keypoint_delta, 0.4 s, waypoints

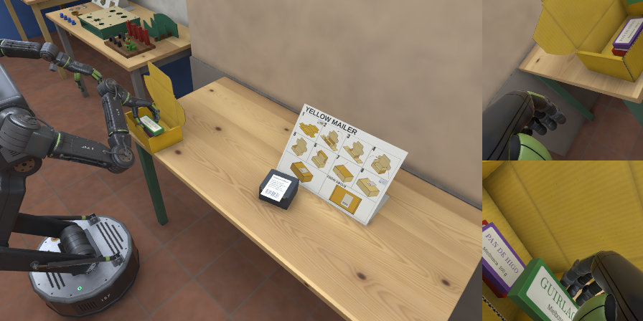R -403 876 1161, 27 92 -28, 71 1 70, 45, tips 15 18 124, 21 78 125, 4 78 125, -12 73 122, -27 75 109. L -722 845 1402, 8 100 3, -97 8 -22, 69, tips 15 -5 124, 21 -89 125, 4 -89 125, -12 -89 122, -27 -91 109. Base. Camera 1808, 0 69 72, 100 0 0

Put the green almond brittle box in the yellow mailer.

R468508582502501508489500480t500519496i500489499m500492498r500498499l500500500 L500500499496501501505500503t500500500i500500500m500500500r500500500l500500500 B500500500
